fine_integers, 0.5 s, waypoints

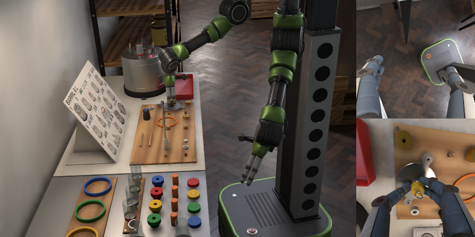R 433 -214 38, 0 7 -100, 1 100 7, 14, tips 0 -15 145, 12 15 146, -12 17 146. L 240 340 12, 21 -27 -94, -52 -84 12, 126, tips 0 75 145, 12 -74 147, -12 -74 147. Base. Camera 670 1498 868, -14 -87 -47, -98 19 -6
43277,-21412,3808,234,31353,1098,1433,0,-1543,14499,1152,1507,14644,-1152,1692,14603,24022,33962,1168,28023,-7708,4124,12610,0,7518,14543,1152,-7409,14653,-1152,-7409,14653,0,0,0

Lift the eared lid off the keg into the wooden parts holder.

43281,-21554,3323,236,31338,1107,127,0,-1244,14400,1151,1107,14543,-1151,1290,14501,24027,33955,1167,28021,-7710,4138,12610,0,7519,14543,1152,-7410,14652,-1151,-7410,14652,8,-23,-2
